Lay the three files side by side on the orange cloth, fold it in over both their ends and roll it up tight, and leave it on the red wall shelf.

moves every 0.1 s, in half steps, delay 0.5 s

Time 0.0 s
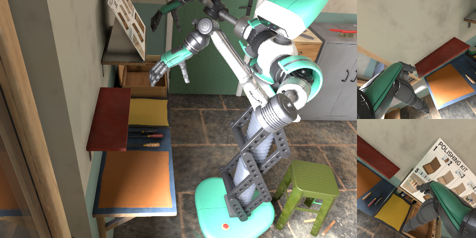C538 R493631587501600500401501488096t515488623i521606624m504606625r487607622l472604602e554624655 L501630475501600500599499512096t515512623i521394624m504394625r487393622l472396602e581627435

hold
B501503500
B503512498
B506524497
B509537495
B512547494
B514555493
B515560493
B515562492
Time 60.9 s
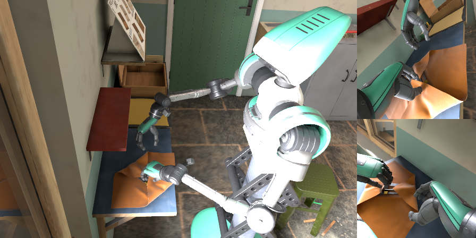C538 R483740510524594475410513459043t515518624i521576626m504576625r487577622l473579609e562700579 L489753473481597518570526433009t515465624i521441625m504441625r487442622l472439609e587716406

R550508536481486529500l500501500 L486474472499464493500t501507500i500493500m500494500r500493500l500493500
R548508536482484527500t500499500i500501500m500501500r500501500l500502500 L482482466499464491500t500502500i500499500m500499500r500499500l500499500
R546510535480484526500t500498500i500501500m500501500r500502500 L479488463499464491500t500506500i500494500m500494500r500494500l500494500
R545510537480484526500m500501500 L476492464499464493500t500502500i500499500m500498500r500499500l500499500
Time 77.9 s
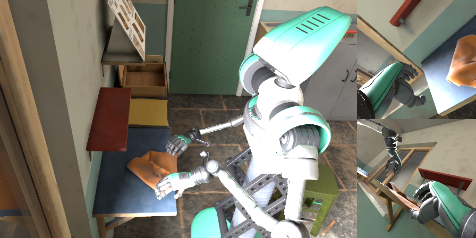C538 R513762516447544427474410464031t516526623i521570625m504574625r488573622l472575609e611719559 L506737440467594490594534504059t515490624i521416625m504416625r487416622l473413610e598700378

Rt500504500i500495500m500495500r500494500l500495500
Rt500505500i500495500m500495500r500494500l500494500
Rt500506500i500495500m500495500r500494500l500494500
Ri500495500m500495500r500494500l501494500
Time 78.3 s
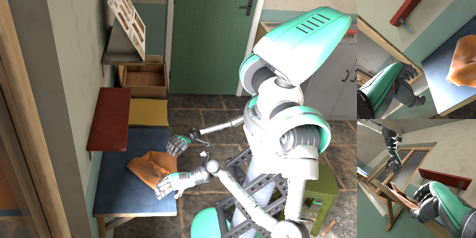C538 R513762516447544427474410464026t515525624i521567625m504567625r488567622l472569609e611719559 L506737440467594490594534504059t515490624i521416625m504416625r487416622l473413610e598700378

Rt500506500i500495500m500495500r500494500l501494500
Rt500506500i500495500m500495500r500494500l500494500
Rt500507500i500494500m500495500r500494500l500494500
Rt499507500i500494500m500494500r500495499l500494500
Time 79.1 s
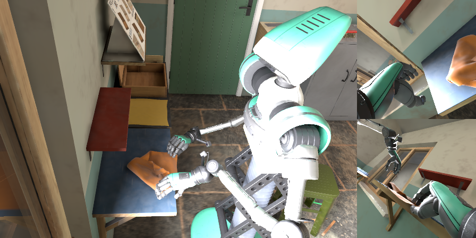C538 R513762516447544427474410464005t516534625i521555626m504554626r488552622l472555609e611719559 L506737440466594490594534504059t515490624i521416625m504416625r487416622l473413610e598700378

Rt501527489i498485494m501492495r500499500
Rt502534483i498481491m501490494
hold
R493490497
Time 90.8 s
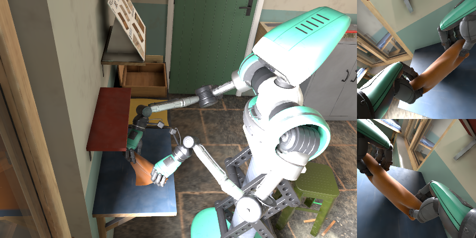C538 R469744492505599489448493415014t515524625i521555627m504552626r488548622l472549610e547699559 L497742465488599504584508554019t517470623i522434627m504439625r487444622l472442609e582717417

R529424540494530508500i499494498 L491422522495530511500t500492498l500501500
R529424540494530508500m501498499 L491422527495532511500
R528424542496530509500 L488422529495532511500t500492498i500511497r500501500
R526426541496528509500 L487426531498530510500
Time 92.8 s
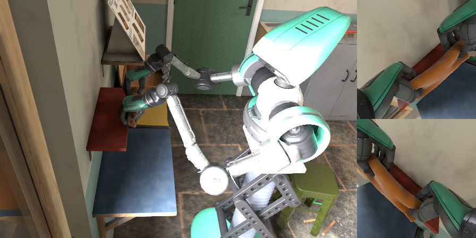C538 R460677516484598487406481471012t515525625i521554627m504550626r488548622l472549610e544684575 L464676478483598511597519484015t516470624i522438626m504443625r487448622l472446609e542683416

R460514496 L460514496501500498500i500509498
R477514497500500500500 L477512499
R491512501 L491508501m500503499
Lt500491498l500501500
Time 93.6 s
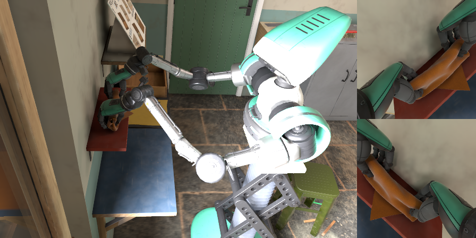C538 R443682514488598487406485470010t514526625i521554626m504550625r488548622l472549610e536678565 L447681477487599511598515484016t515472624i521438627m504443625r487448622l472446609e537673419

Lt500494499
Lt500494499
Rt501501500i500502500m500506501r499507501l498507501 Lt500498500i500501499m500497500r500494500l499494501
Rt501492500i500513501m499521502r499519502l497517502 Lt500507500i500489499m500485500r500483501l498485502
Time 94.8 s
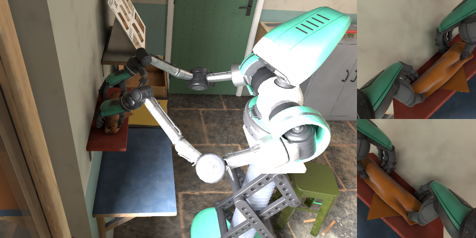C538 R443683514488598487406485470048t515514624i521577626m504579626r487579624l471578610e536679565 L447682477486598511598515484050t515487625i521421626m504423626r487423622l471420610e537673419

R506480501t499500501 L504480500
R510458502 L511458500
R513446501t500502501 L514444502
R517444501t500503500 L516444503
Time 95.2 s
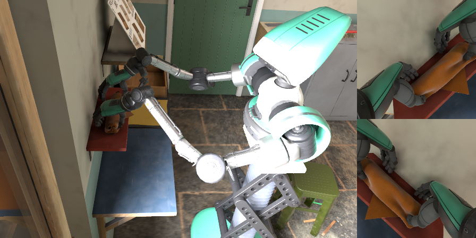C538 R443683514488598487406485470059t515508623i521582626m504582625r488582621l472585609e536679565 L447682477486598511598515484057t515489625i521417625m504418626r488417621l473416609e537673419

R539438501498500510500 L538440503498500510500
R565436506498500521500t500502500 L563434505498500521500
R592450509499500528500 L589448505497500527500
R607466509498500530500 L605466508499500528500
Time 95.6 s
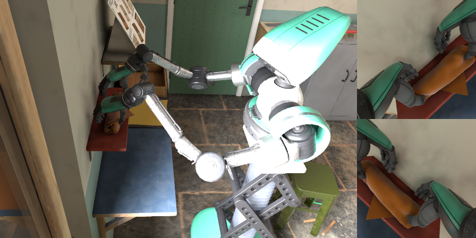C538 R444678515488598487406485471059t515508624i521582626m504583625r488583621l472585609e535677565 L448676477486598511598515485057t515489625i521417625m504418626r488417621l473415609e537672419

R610486507497500527500 L609486509497500527500
R602498506498498525500 L603496509498500525500e528532460
R569504506498498514500 L569502506497500516500
R532504503499500506500 L532504503499500506500
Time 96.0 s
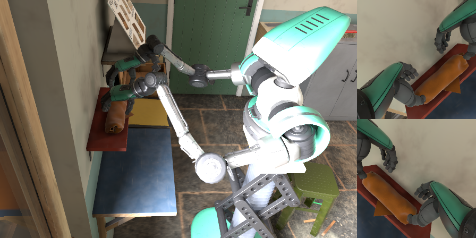C538 R453665515478597487408475471057t515511624i521583626m504583625r488583621l472585609e536676569 L457663477476597510596525484057t515489625i521417625m504418626r488417621l473415609e537670416

R506502501
hold
hold
hold
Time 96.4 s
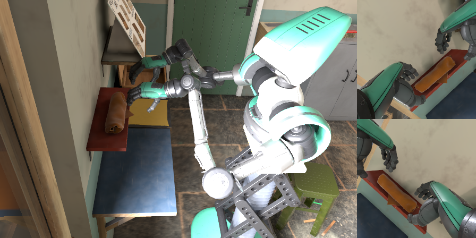C538 R474661517459590485415457471056t515511624i521583626m504583625r488583621l472585609e548685581 L478660479458590509589543484057t515489625i521417625m504418626r488417621l473415609e542678407

hold
L502498501
hold
hold
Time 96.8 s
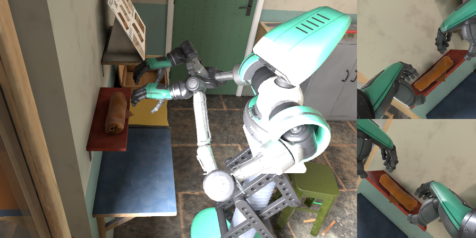C538 R475662517458590485415456472056t515511624i521583626m504583625r488583621l472585609e551687583 L479661479457590509588544484057t515489625i521417625m504418626r488417621l473415609e543679406

L502500501
hold
hold
hold
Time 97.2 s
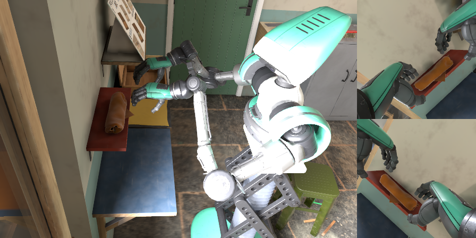C538 R476662517458590485415456472056t515511624i521583626m504583625r488583621l472585609e551687583 L479660479457590509588544484057t515489625i521417625m504418626r488417621l473415609e543679406

hold
hold
hold
hold
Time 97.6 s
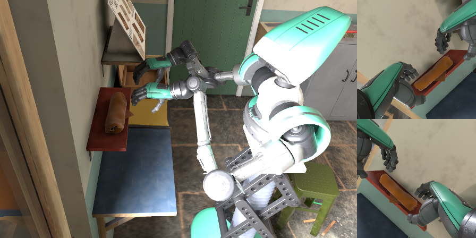C538 R476662517458590485415456472056t515511624i521583626m504583625r488583621l472585609e551687583 L480660479457590509588544484057t515489625i521417625m504418626r488417621l473415609e543679406

hold
hold
hold
hold
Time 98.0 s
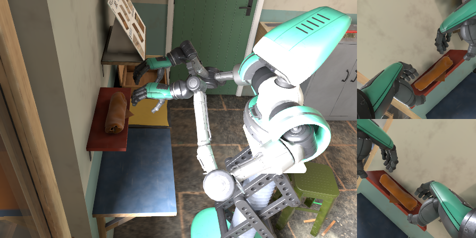C538 R476662517458590485415456472056t515511624i521583626m504583625r488583621l472585609e551687583 L480660479457590509588544484057t515489625i521417625m504418626r488417621l473415609e543679406

hold
hold
hold
hold
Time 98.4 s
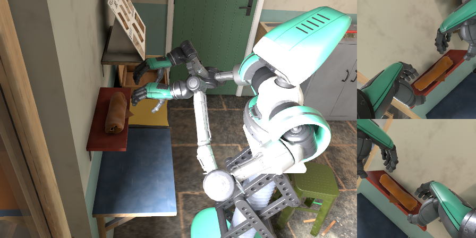C538 R476662517458590485415456472056t515511624i521583626m504583625r488583621l472585609e551687583 L480660479457590509588544484057t515489625i521417625m504418626r488417621l473415609e543679406

done
